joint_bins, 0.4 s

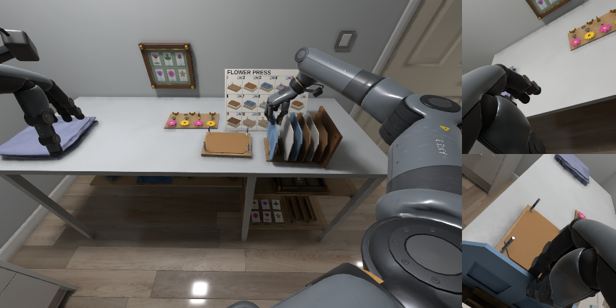R joints 67 77 -60 65 125 -77 -65, 626 -423 161, -1 0 -100, 42 91 -1, 1, tips 16 37 124, 24 54 125, 6 55 125, -13 40 66. L joints 68 74 -29 132 79 -101 67, 497 162 355, 0 0 -100, -100 0 0, 96, tips 17 13 122, 29 -106 123, 6 -107 125, -18 -107 121. Torso joints 590. Base. Head -22 43. Camera 127 -31 550, 67 -27 -69, -37 -93 0

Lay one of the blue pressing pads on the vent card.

132 129 130 128 127 123 131 1 130 139 122 128 123 126 128 123 125 128 128 126 128 128 128 128 128 128 128 255 128 128 128 128 128 128 128 128 128 128 128 128 128 128 128 128 128 128
